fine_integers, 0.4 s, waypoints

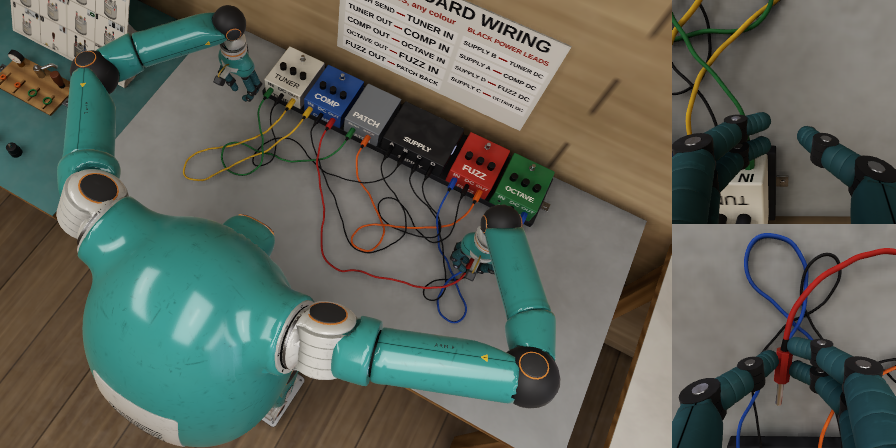R 397 -419 910, 0 -1 -100, -6 100 -1, 7, tips 0 -13 145, 12 11 146, -12 11 147. L 534 280 920, 1 1 -100, 2 100 1, 22, tips 0 20 146, 12 -19 147, -12 -19 146. Base. Camera -140 -320 2087, 37 16 -91, 49 -87 4
39721,-41892,90982,-958,31401,-112,702,0,-1312,14482,1152,1098,14612,-1152,1101,14661,53408,28038,91978,368,31347,201,2189,0,2006,14561,1151,-1921,14667,-1152,-1865,14650,0,0,0

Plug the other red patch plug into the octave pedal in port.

47620,-41924,90919,-964,31394,-114,0,0,-73,13957,1152,84,14199,-1152,-15,14229,53492,28034,91920,360,31396,81,2073,0,1945,14519,1151,-1934,14662,-1152,-1837,14643,-64,0,-1
